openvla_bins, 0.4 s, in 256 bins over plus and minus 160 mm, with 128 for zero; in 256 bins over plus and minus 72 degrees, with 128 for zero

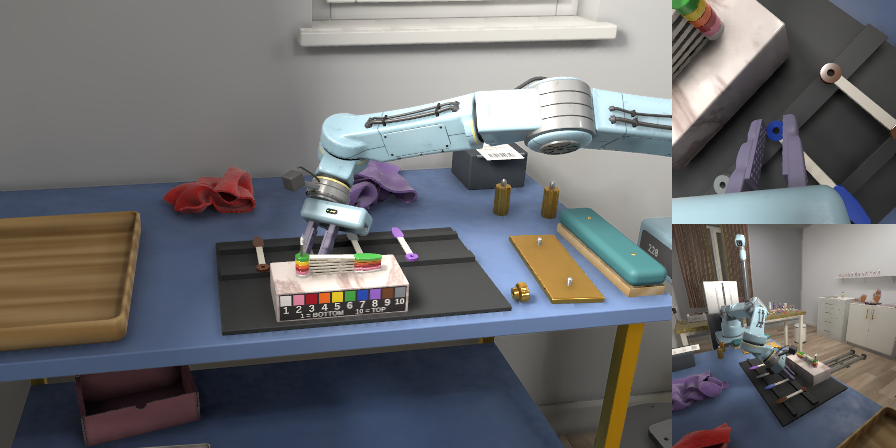R -43 48 1152, -31 92 -26, -90 -19 40, 19. Camera 547, 1 -91 -41

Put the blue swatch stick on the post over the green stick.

130 98 105 128 144 135 45
